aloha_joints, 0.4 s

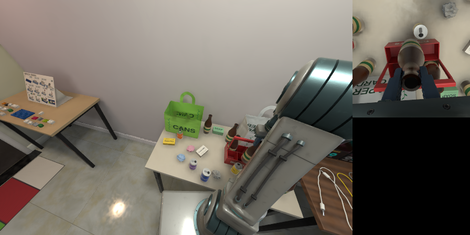R joints 31 12 -13 120 5 47 -31, 361 -272 999, 3 -1 -100, 28 96 0, 27. Torso joints 513. Base. Head 1 44. Camera 6 151 1528, 72 1 -69, 2 -100 0
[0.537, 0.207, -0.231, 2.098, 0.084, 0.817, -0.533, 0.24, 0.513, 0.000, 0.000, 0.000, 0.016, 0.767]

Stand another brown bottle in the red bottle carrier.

[0.419, 0.243, -0.179, 2.128, 0.083, 0.728, -0.363, 0.13, 0.513, 0.000, 0.000, 0.000, 0.016, 0.767]
